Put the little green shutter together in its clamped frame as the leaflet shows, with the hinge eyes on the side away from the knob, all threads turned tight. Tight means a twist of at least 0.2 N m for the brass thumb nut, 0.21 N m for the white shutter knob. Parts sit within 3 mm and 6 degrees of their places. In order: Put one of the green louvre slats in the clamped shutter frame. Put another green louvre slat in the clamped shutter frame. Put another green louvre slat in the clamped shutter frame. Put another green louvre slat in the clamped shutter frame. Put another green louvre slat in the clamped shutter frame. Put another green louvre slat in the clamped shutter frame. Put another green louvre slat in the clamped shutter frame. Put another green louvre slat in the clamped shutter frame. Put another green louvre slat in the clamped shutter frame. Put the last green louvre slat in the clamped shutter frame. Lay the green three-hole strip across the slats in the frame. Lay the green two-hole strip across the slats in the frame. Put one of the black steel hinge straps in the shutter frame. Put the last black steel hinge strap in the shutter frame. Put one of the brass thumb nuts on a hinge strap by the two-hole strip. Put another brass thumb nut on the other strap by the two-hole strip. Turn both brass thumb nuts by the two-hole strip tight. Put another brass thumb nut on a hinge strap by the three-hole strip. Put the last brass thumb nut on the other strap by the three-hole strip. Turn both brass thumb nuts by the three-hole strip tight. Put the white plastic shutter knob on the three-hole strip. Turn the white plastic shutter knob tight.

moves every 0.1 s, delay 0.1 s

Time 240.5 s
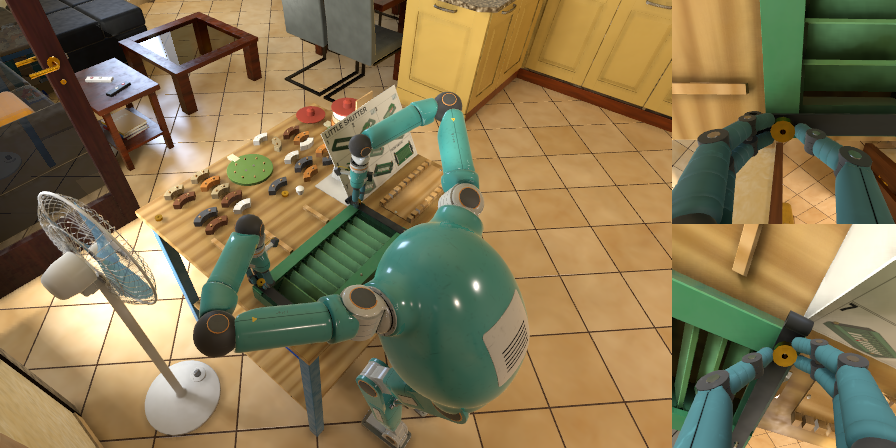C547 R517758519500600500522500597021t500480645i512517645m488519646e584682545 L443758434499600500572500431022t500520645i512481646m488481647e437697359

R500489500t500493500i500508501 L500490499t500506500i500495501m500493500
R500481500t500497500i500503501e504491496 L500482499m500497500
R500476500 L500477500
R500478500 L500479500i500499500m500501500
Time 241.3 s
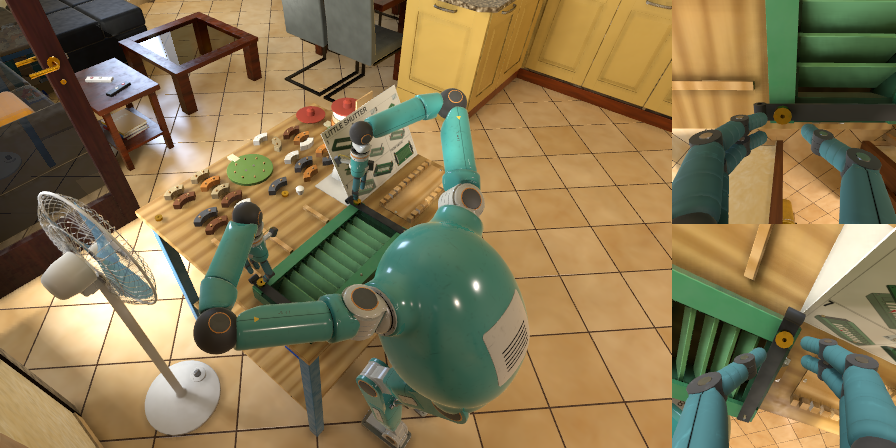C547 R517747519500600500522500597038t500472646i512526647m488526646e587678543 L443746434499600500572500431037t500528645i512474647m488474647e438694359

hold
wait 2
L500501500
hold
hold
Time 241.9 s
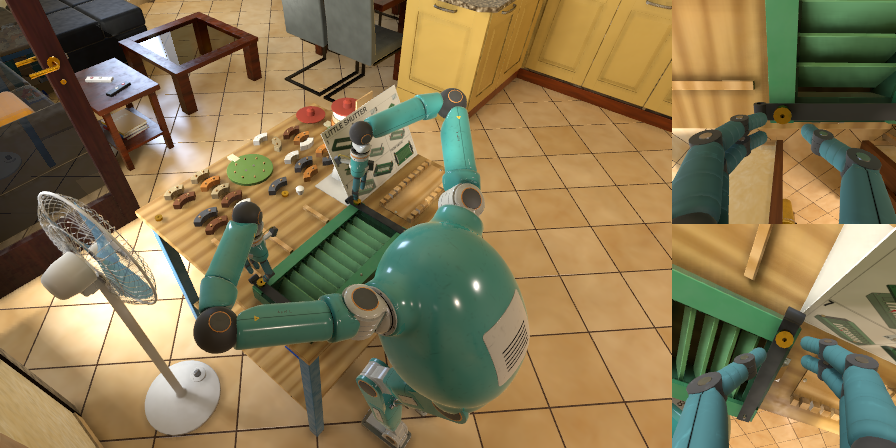C547 R517747519500600500522500597038t500472646i512526647m488526646e586678543 L443746434499600500572500431037t500528645i512474647m488474647e438693359

hold
B500499496
B499495486
B497489471
B495483457
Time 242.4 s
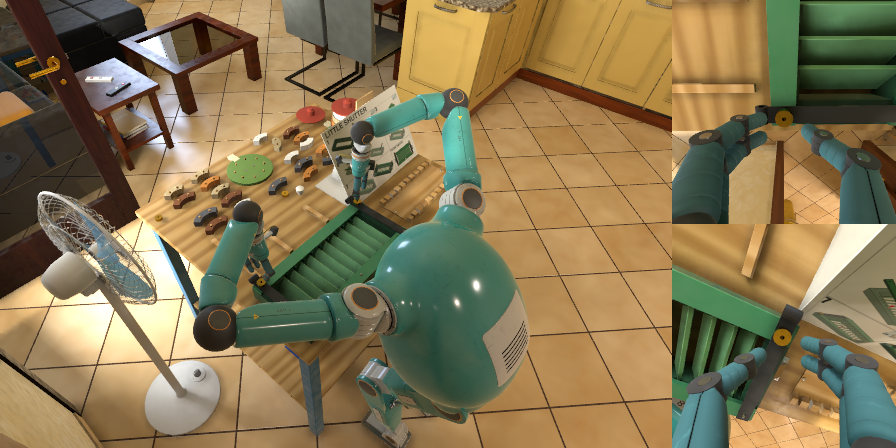C547 R519747520500600500524500597038t500472646i512526647m488526646e589678543 L443747436500600500571500430037t500528645i512474647m488474647e437693362

B494479445
B493476436
B492474430
L500500500 B492473428
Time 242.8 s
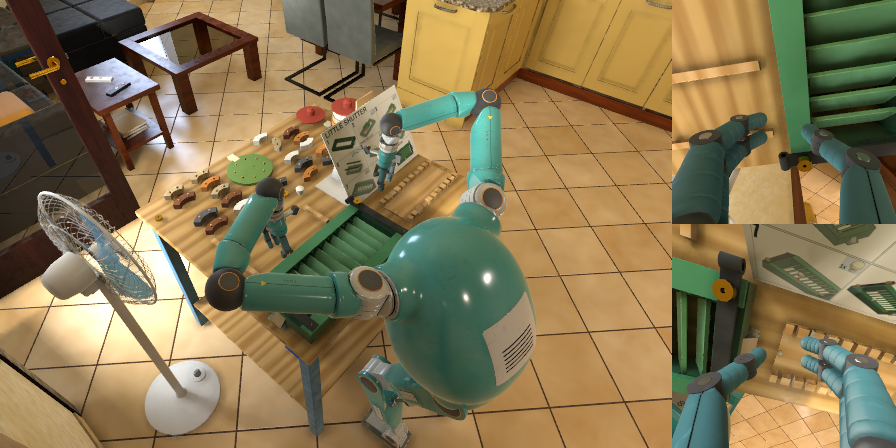C547 R544747531500600500539500592038t500472646i512526647m488526646e617678543 L457747460500600500559500419037t500528645i512474647m488474647e439693388

B492473430
B493475435
B494479443
B495483454
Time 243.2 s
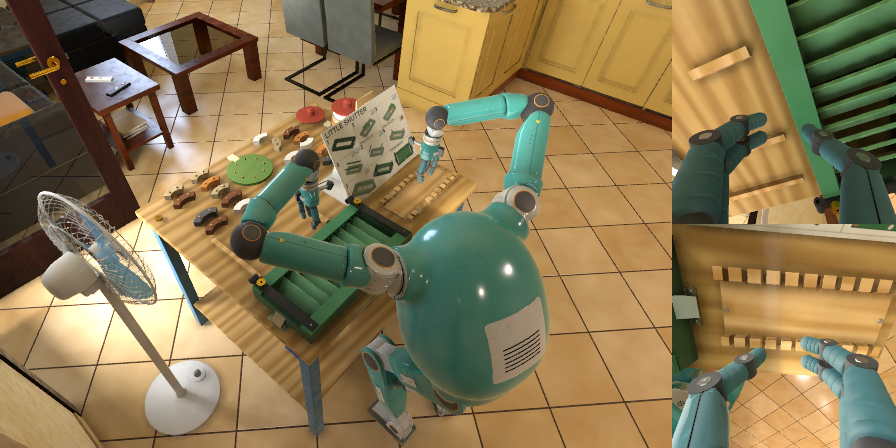C547 R581747539500600499558501582038t500472646i512526647m488527646e654678535 L480746489499600500541500409037t500528645i512474647m488474647e447694422

B497488467
B498494482
hold
hold
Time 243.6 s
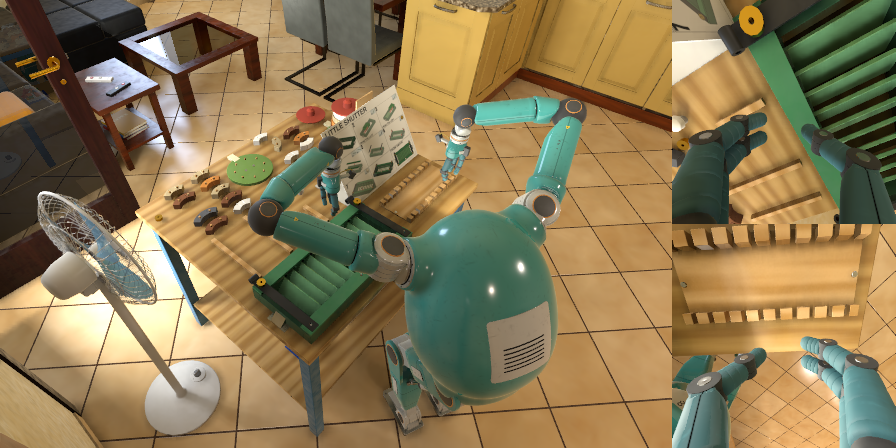C547 R599747540499600500566501575038t500472646i512526647m488527646e672678529 L494746501499600500531500405037t500528645i512474647m488474647e454694438

hold
hold
hold
hold
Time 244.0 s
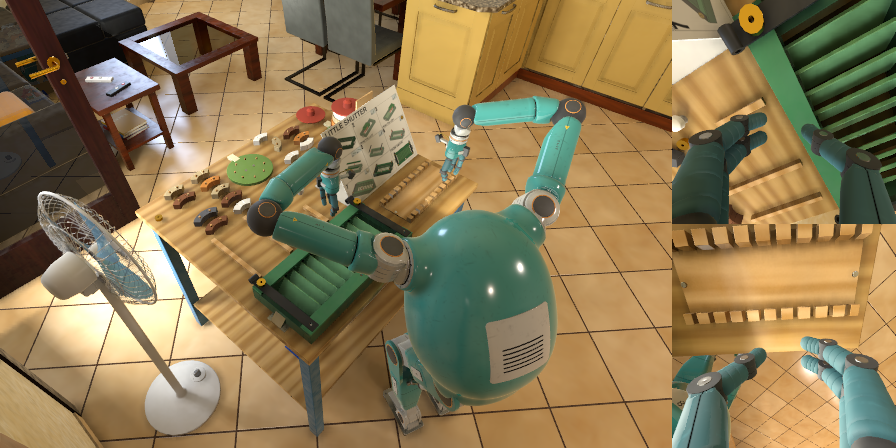C547 R598747540500600500566500575038t500472646i512526647m488527646e672678529 L493747500499600500531500405037t500528645i512474647m488474647e453694437

hold
L494501506500490500500
L487501513500478500500
L478502523500466500500
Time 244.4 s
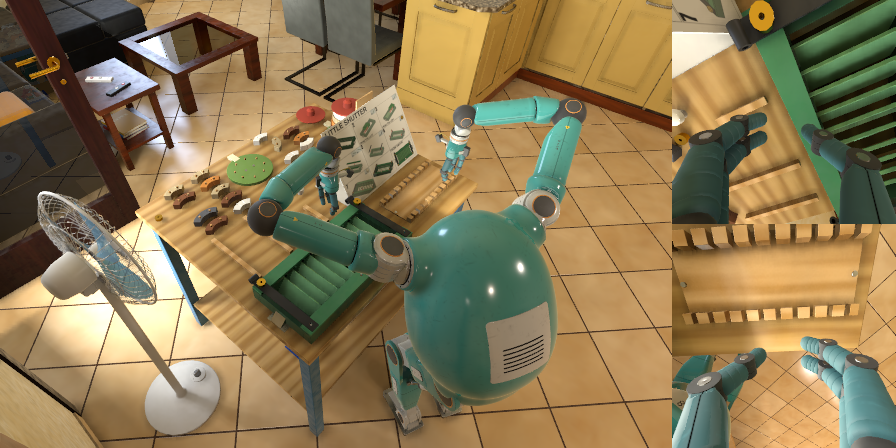C547 R599747540500600500566500575038t500472646i512526647m488527646e672678529 L491747502500600500541500409037t500528645i512474646m488474647e454694438

L470503531500457500500
L465503535500453501500e504501518
L464503536501452501500e506499521
L464503537501452501500
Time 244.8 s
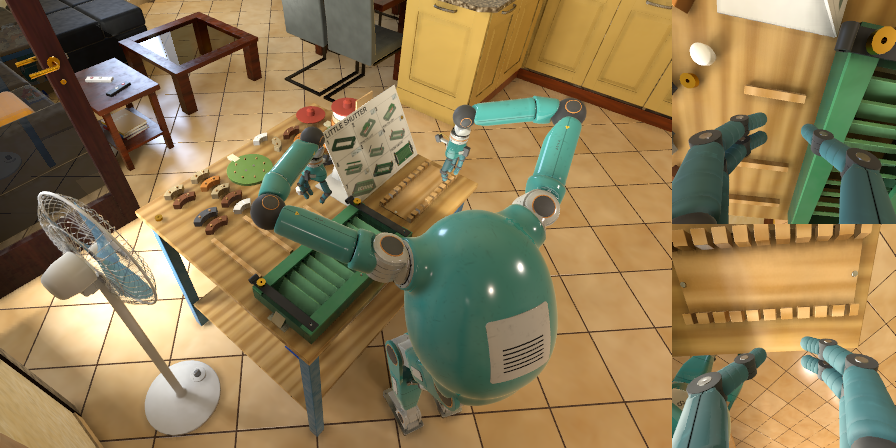C547 R598747540500600500566500575038t500472646i512526647m488527646e672678529 L478748516500600499587500451037t500528645i512473646m488474647e455695444

L465503537501452501500
L465503537501452501500
L465504535500452501500
L469510531500452501500
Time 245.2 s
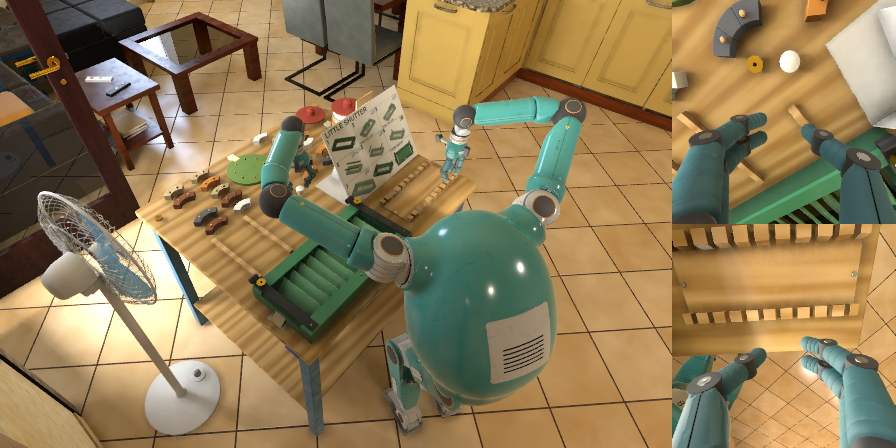C547 R598747540500600500566500575038t500472646i512526647m488527646e672678529 L463749531500600499598500522037t500528645i512473646m488474647e458696455

L474516527501454501500
L480523521501462501500e510510520
L486527515501472501500e507511516
L491523510501485501500e504511511
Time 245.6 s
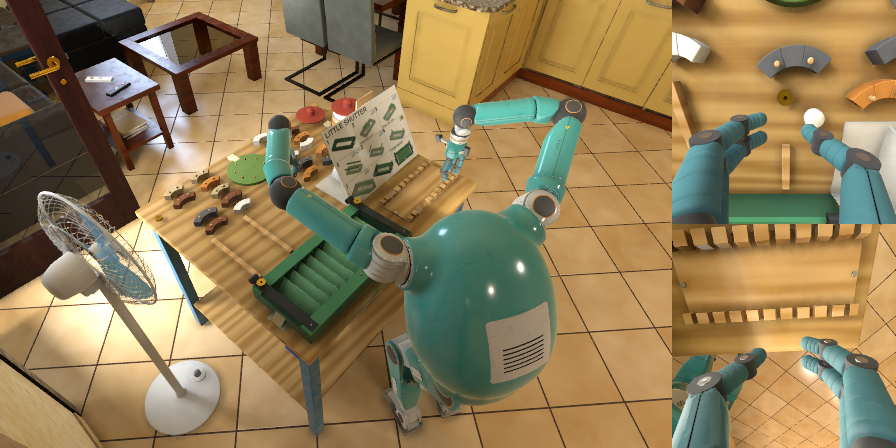C547 R598747540500600500566500575038t500472646i512526647m488527646e672678529 L452757542501600500566500575037t500528645i512473646m488474647e464701467

L494516506e503506507
L497506504e502502504
hold
hold
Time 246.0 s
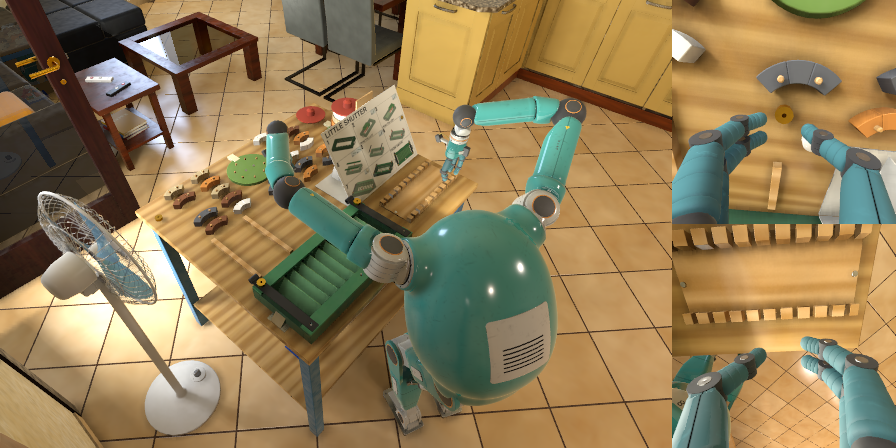C547 R598747540500600500566500575038t500472646i512526647m488527646e672678529 L450763544500600500560500580037t500528645i512473646m488474647e465704471

hold
hold
L500507500
L500513501
L499519502
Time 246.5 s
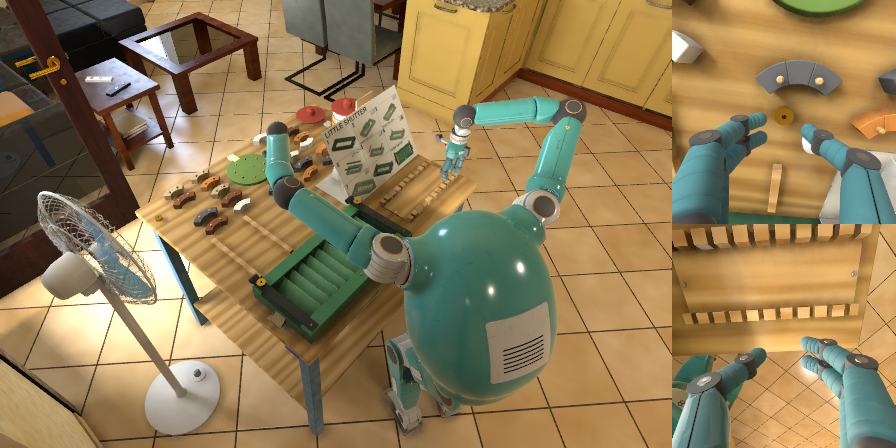C547 R599747540500600500566500575038t500472646i512526647m488527646e672678529 L450765544500600500560500580037t500528645i512473646m488474647e465704471

L499520502
L500517501
L500511500t500496500i500504500m500504500
Lt500490500i500510500m500505500
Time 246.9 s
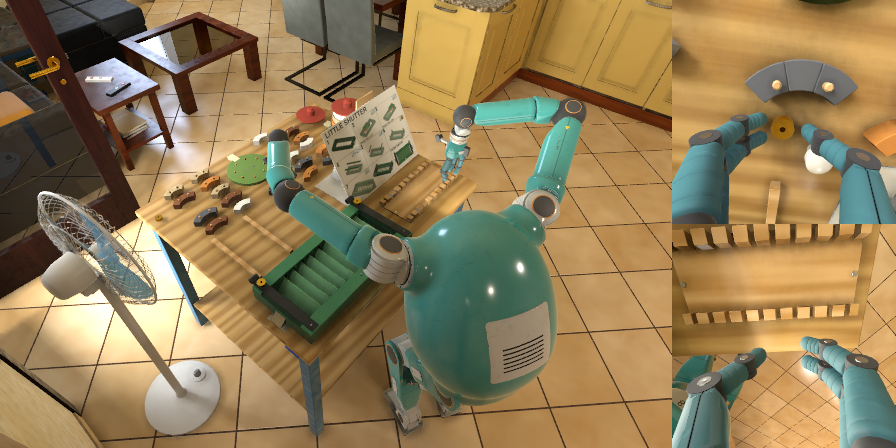C547 R598747540500600500566500575038t500472646i512526647m488527646e672678529 L450772545500600500560500580037t500528645i512474646m488474647e465708472

Lt500495500i500505500m500505500
L500500500t500495500i500505500m500505500
Lt500497500i500504500m500505500
Lt500497499i500502499m500502499
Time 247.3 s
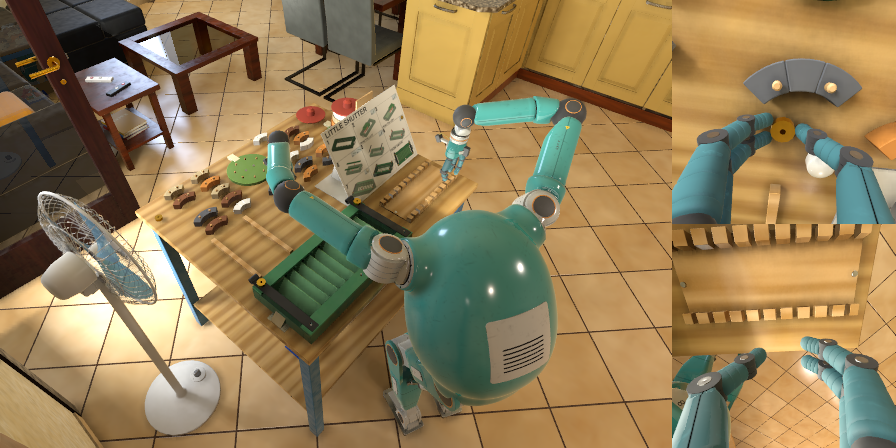C547 R599747540500600500566500575038t500472646i512526647m488527646e672678529 L450773545500600500560500580023t500521645i512481647m488480647e465709471

Lt500488496i500509497m500508497
Lt500481492i500514495m500513495
Lt500480491i500515494m500515494
Lt500482492
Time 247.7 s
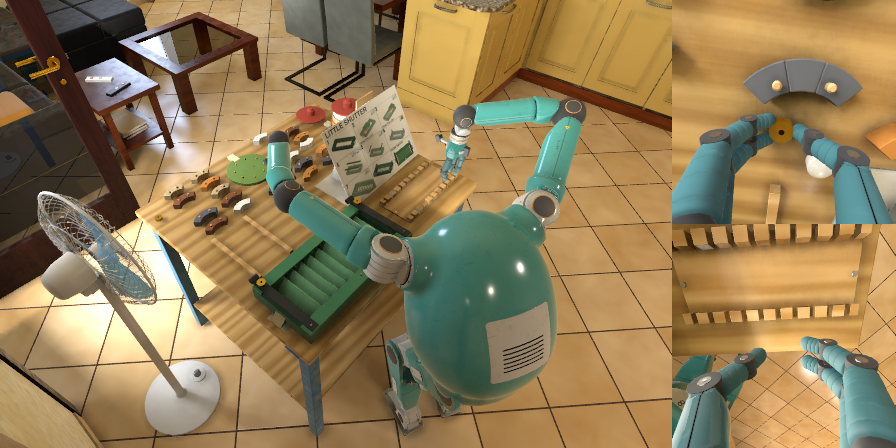C547 R598747540500600500566500575038t500472646i512526647m488527646e672678529 L450773545500600500560500580017t500517645i512483646m488482646e465709471

Lm500515495
R501500500500499500500 L500499500t500483493i500514495
R506500501500495500500 L500493500
R511500503500491500500 L500486500
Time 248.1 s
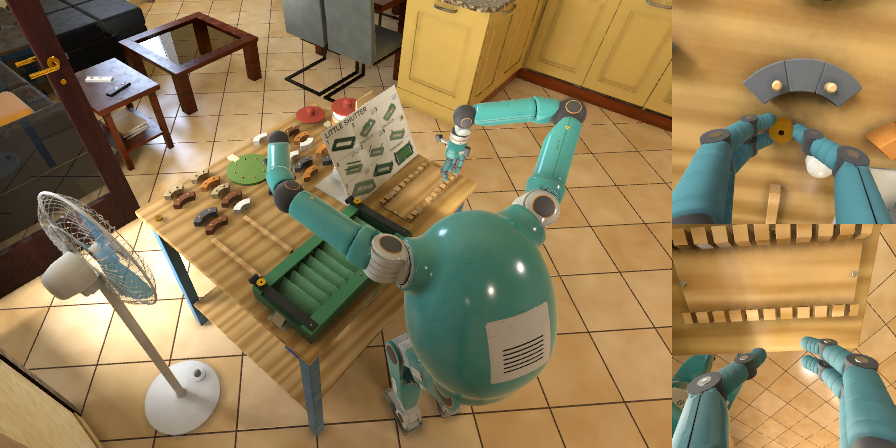C547 R599747540500600500565500576038t500472646i512526647m488527646e672678529 L450773545500600500560500580017t500516644i512484646m488482646e465709471

R514500504501489500500 L500476500
R513500503501490500500 L500468500t500484494i500513496m500513496
R508500502500494500500 L500464500499500500500t500485494i500512496
L502464499499499500500
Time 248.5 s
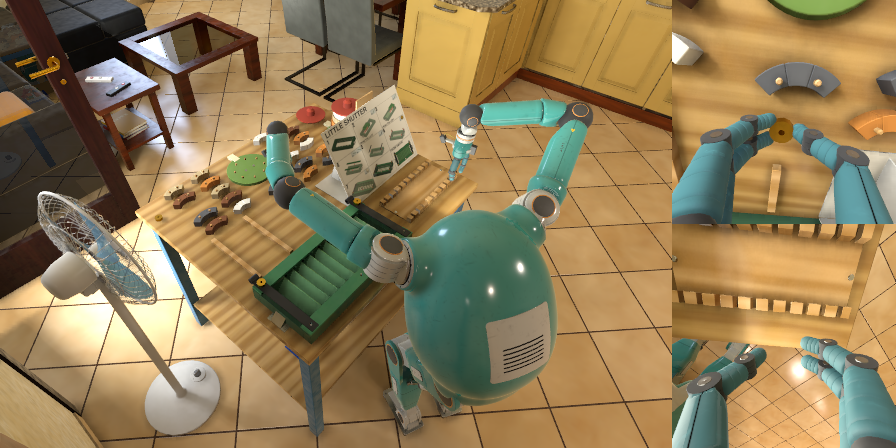C547 R604747542500600500553500585038t500472646i512526647m488527646e677681527 L450761545500600500560500580017t500517645i512484646m488482646e465704471

L508466495500494500500t500487494i500511496m500512496
L515467488500488500500t500488495i500510496m500511496
L525470480499480500500t500489496i500509497m500510497
L533472475499474500500
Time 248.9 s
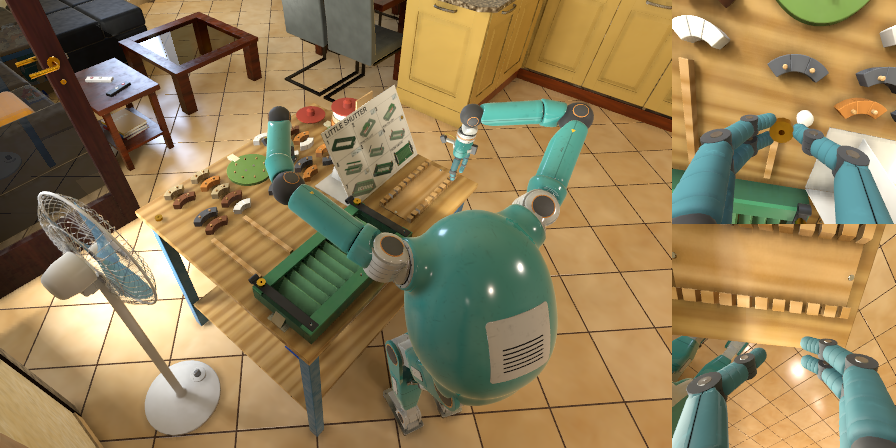C547 R604747542500600500552500585038t500472646i512526647m488527646e677681527 L455747541500600500549500587017t500517645i512484646m488482646e465697469

L536473473500472500500e491480473
L536473473500472500500t500489496i500508497m500509497
L536473472499472500500
L537473472499472500500t500490496
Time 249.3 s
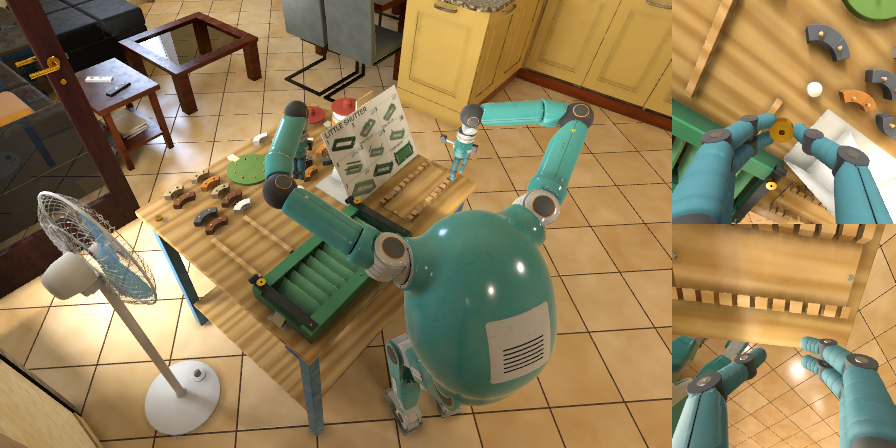C547 R604747542500600500552500585038t500472646i512526647m488527646e677681527 L470735530499600500510500600017t500517645i512484646m488482646e461689457

L537472472500471499500m500508497
L536473472500471499500i500507498
L536473473499472500500
L537473473499472500500e505483491
